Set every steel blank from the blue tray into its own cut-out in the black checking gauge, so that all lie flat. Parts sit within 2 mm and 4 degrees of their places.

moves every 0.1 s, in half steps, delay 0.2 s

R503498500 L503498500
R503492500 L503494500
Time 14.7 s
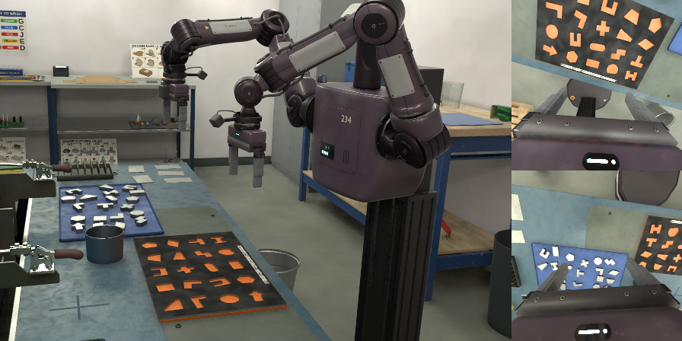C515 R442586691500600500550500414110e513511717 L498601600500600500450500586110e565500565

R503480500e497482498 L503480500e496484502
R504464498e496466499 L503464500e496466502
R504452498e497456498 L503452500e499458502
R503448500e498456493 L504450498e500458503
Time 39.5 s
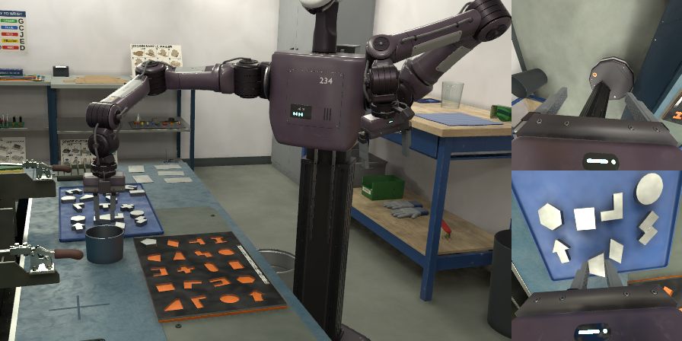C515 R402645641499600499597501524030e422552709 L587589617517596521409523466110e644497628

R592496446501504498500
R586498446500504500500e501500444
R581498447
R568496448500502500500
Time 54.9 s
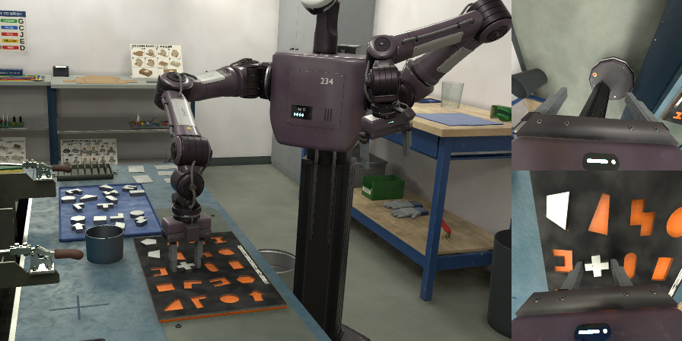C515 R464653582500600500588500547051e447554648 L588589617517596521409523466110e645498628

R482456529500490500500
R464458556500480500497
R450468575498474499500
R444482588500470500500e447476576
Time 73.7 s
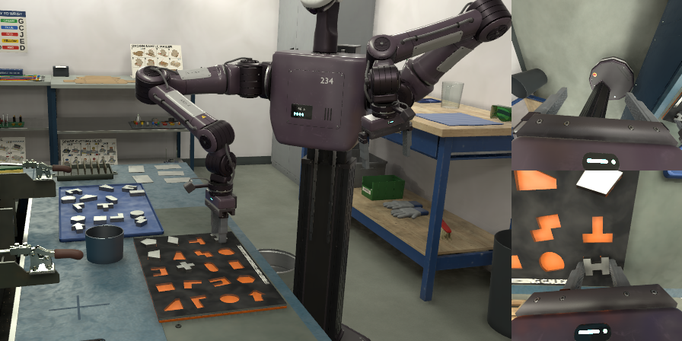C515 R481653633500600500459500591046e428553675 L588589617517596521409523466110e644497628

hold
R499500502500500500510
R499500502500500500507
hold
hold
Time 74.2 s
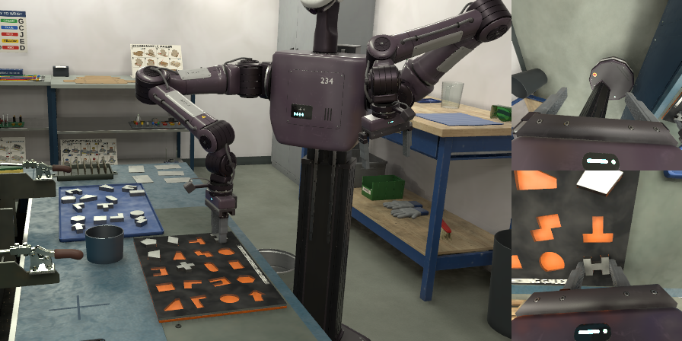C515 R481653633500600500458500591046e428553675 L588589617517596521409523466110e644497628

hold
R502498501
hold
hold
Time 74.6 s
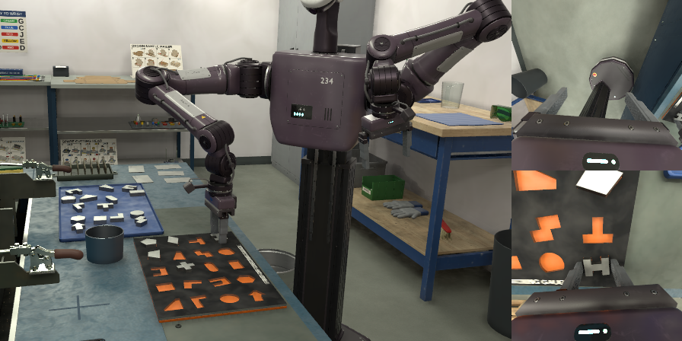C515 R481653633500600500459500591053e428553675 L588589617517596521409523466110e644497628

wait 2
R500484503
R496470505500498500500
R471460516500490500500
R445460532500480500497
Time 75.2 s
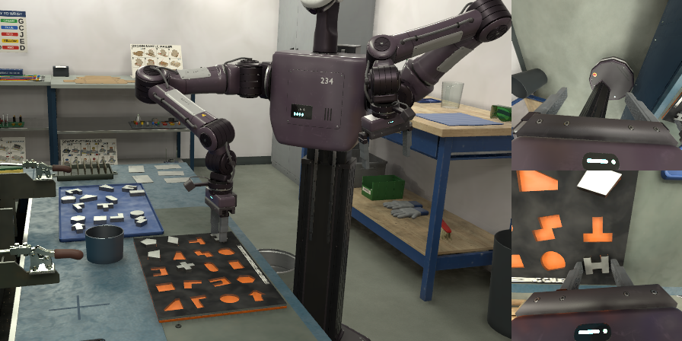C515 R480650633500600500458500591053e428552676 L588589617517596521409523466110e644497628

R422468542500472500500
R410482548500468500500
R406492550500468500500
R407498549500470500496
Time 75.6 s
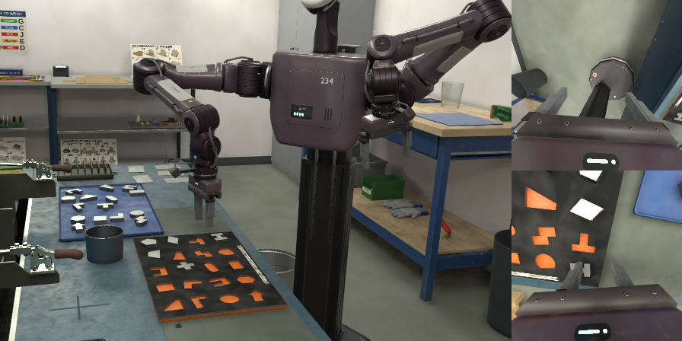C515 R467643640500600500444500583053e423549690 L588589617517596521409523466110e645497628

R406498548500468503500
R406498548500468503500
R407500549500468500500
R410504548500468500500
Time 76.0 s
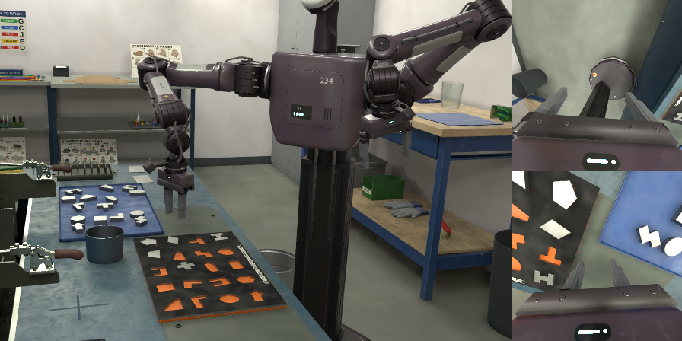C515 R443643652500600500424500565046e424550718 L588589617517596521409523466110e644497628

R415510545502470501500
R427516539502474501500
R452522525499482502500
R480524510499492502500
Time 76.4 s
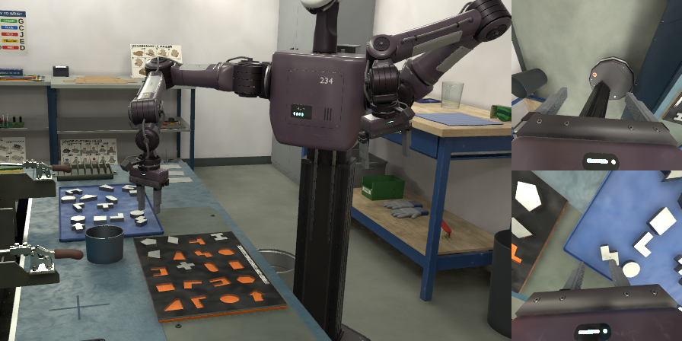C515 R426645660500600500412500548046e426551728 L587589617517596521409523466110e644497628

R496516505
R502504501
hold
hold
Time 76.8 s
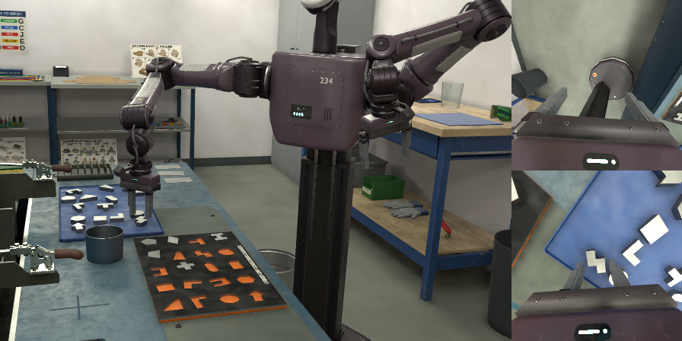C515 R421649662500600500410500543046e427551730 L587589617517596521409523466110e644497628

hold
hold
R503498500
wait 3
R504506501500498500500
R504516501
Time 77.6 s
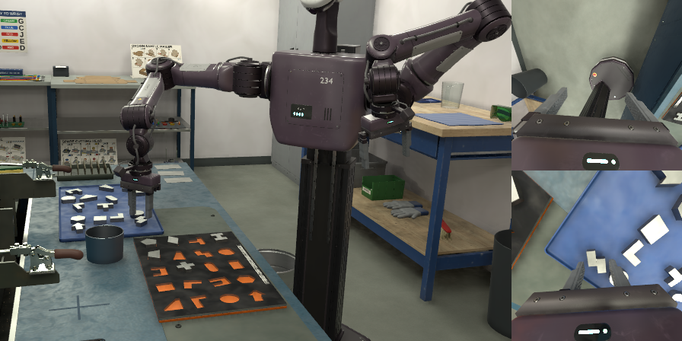C515 R421649662500600500410500543046e427551730 L587589617517596521409523466110e644497628

R502518501
R502514501500500500460
R502508501499500502460
R502504501499500502460
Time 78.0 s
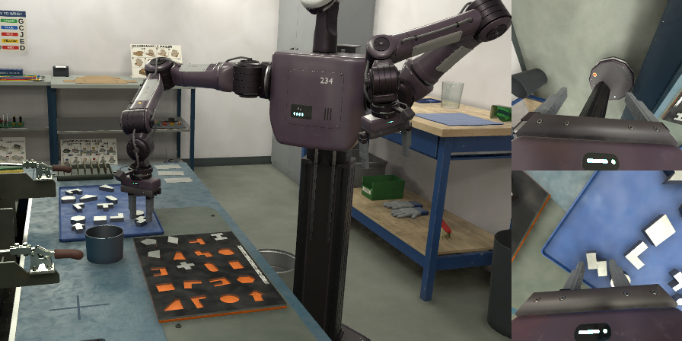C515 R422653662500600500409500542046e426551728 L587589617517596521409523466110e644497628

hold
R502498501500500500463
hold
hold
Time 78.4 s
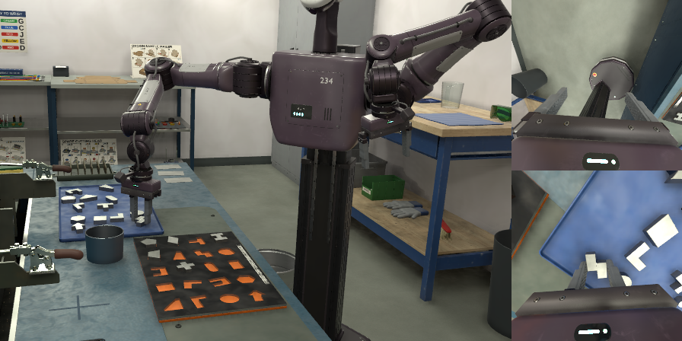C515 R422654662500600500409500542036e426551728 L587589617517596521409523466110e644497628

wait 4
R503482500
R508466496500498500500
R525456476500486500500
R546454454500476500500
R562464436500468500500
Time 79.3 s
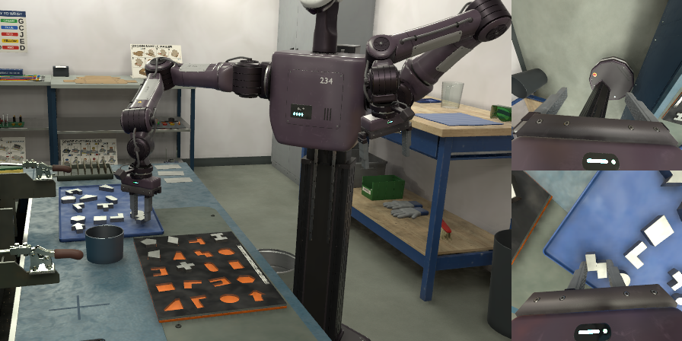C515 R422650662500600500409500542036e427551729 L587589617517596521409523466110e644497628

R569480426500464500500e478486415 Le495500496
R572490421500464500500
R571492420500464500500
R574498425500464500500
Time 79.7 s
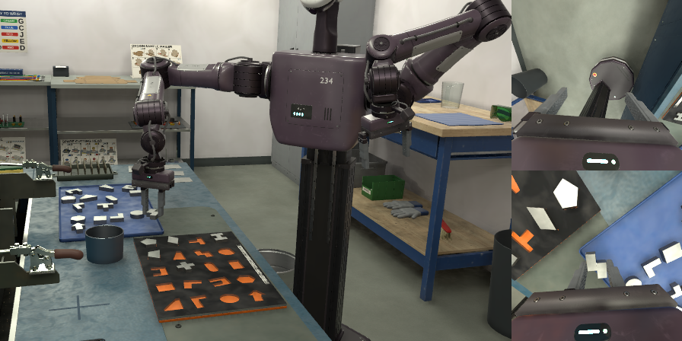C515 R436643646500600500401500516036e423548711 L587589617517596521409523466110e644497628

R574498425500464500500
R575498424500464500500
R574498423498462499500
R571502423498462499500e530492398
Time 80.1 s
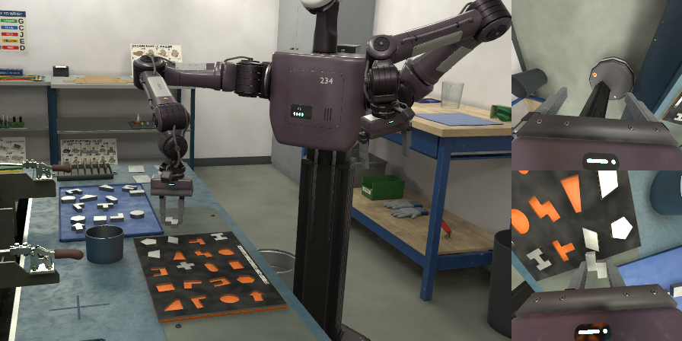C515 R450643632500600500400500492036e423547694 L587589617517596521409523466110e644497628

R569506426500466500500
R559510436499470502500
R547514453498476499500
R526518474498488499500
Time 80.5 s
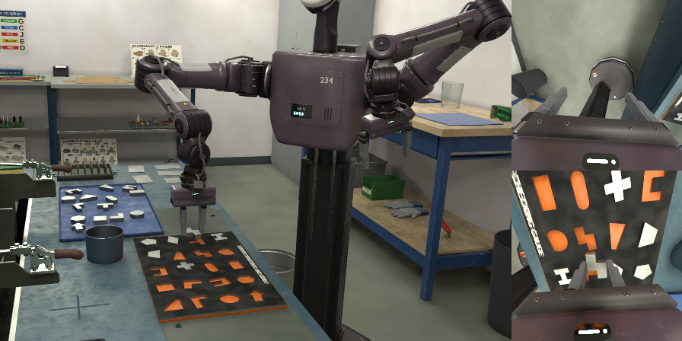C515 R466644614500600501406500465036e430546671 L588589617517596521409523466110e644497628

R509518494
R499510502
R499502502
R500498503500498500500
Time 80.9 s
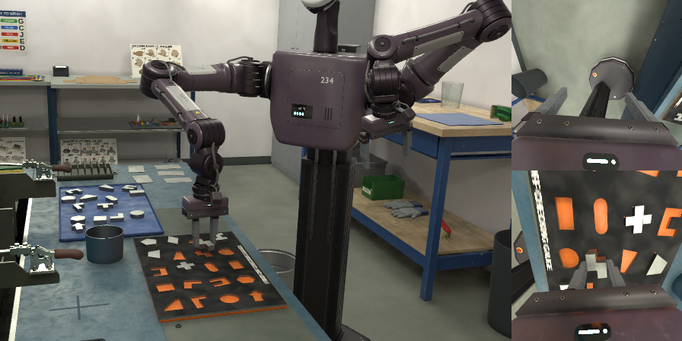C515 R473648608500600500411500455036e434548662 L588589617517596521409523466110e645497628

hold
hold
hold
hold
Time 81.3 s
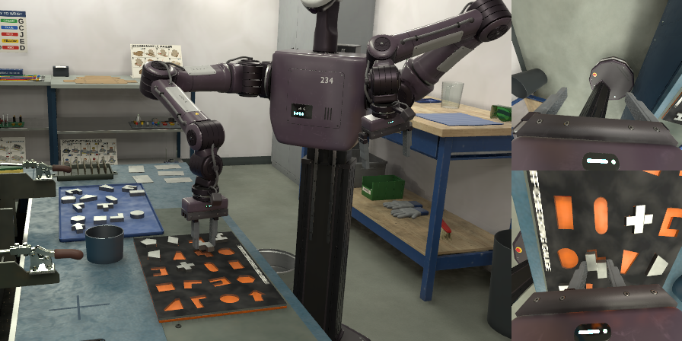C515 R473648608500600500411500454036e434548662 L588589617517596521409523466110e645497628

R499498502
hold
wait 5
R500506503
R499514504
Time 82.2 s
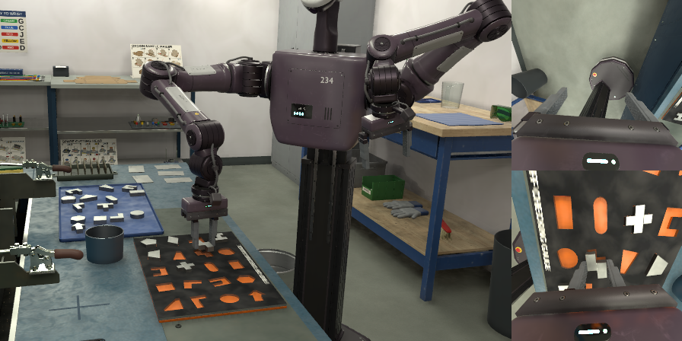C515 R472648608500600500411500454036e434548663 L588589617517596521409523466110e645497628

R498516503
R499512502
R502510501
R502508501
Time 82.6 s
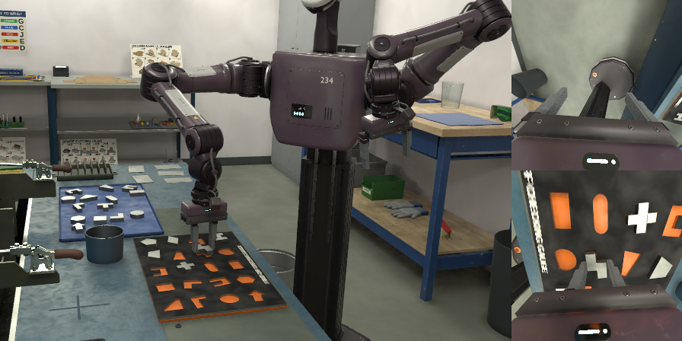C515 R472652608500600500411500454036e434550662 L588589617517596521409523466110e645497628

hold
R499500502
hold
hold
R499500502500502500510
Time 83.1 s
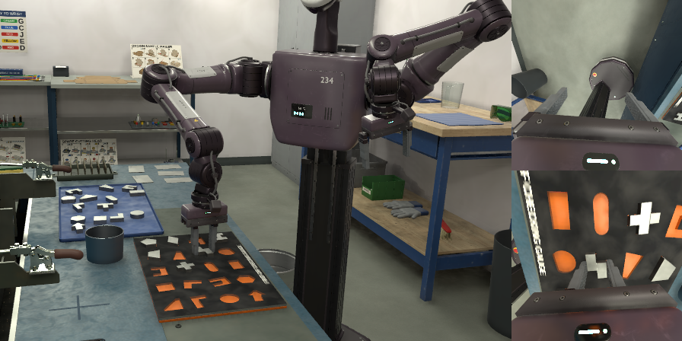C515 R472653608500600500411500454036e435551662 L588589617517596521409523466110e645497628

R499500502500502500508
hold
hold
R500500503
hold
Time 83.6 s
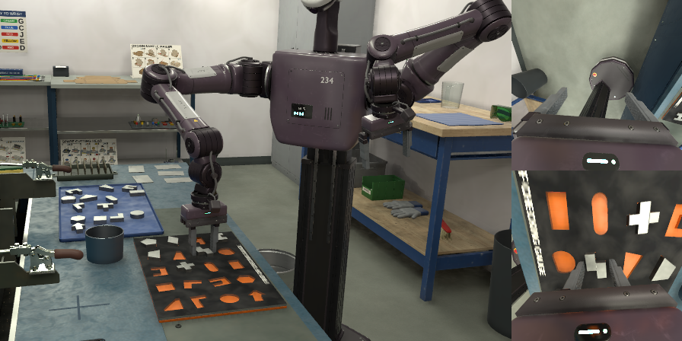C515 R472653608500600500411500455046e435551662 L588589617517596521409523466110e644497628

hold
hold
R500484503
R497466508
R477456525500512500500
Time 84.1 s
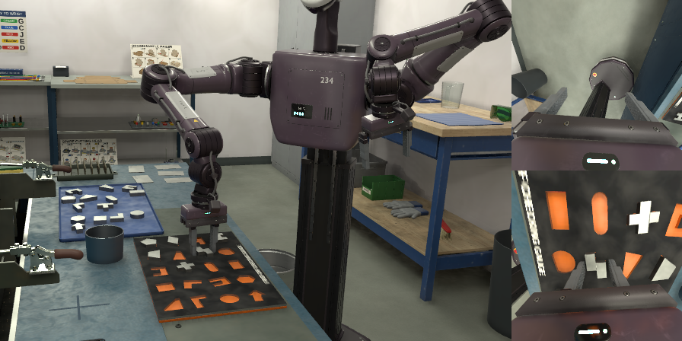C515 R472653608500600500411500454044e435551662 L588589617517596521409523466110e645497628

R456458547500524500500
R437470566500530500500
R427482573500534500500
R425492576500536500500
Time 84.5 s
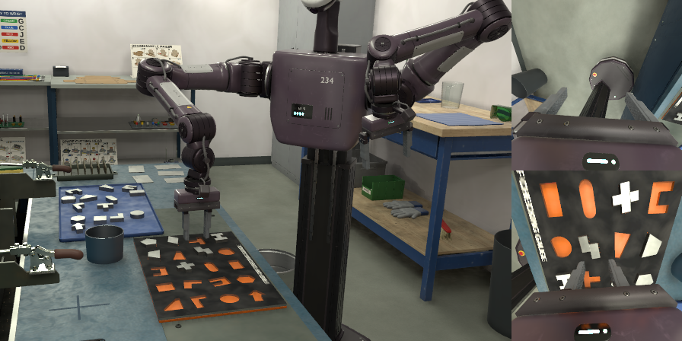C515 R463644617500600500405500468044e428547675 L588589617517596521409523466110e645497628

R426496577500536500503
R426498577500534500500
R426500577502534501500
R426500577502536501500
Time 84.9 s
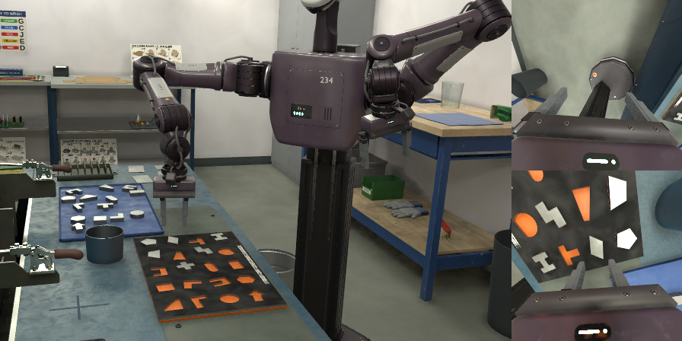C515 R448643631500600500400500492044e423547693 L588589617517596521409523466110e645497628

R426498577500536500500
R426498577500536500500
R426498577500536500500
R427498576502534501500
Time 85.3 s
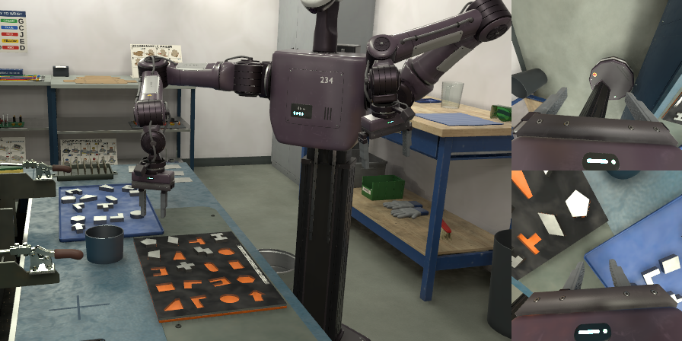C515 R429643650500600500403500523047e424549719 L588589617517596521409523466110e644497628

R427498576502534501500e525510560
R427500576500536500500e526514556
R426498577499536502500e523514549
R426498577500534503500e522508541
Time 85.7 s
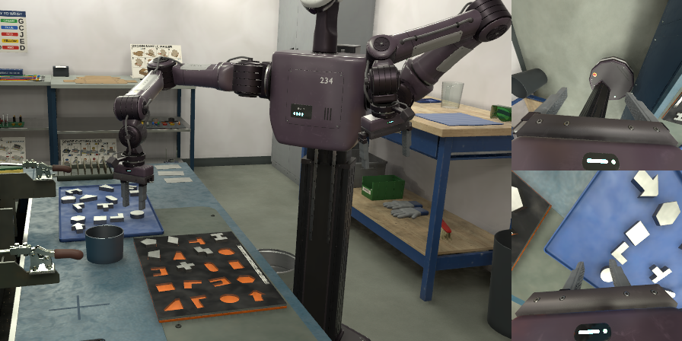C515 R414643665500600500411500545047e427551731 L587589617517596521409523466110e644497628

R429498577502534501500e516502529
R430498573500534500500e512494521
R431498571500534500500e508494513
R436498567502532501500
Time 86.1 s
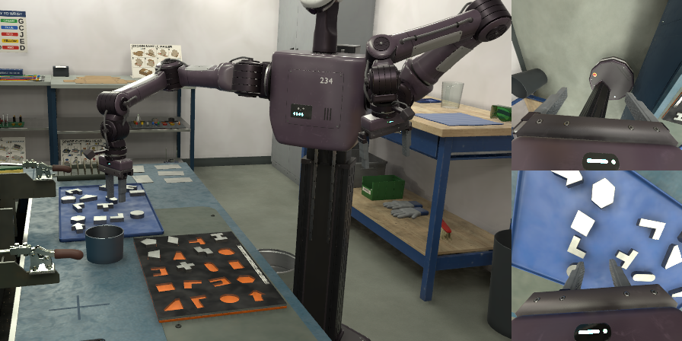C515 R397643681500600500426500567047e432553741 L587589617517596521409523466110e644497628

R440498562502530501500
R434498560500530503500e493482490 Le498498499
R426496557499530502500
R418498552500530500500
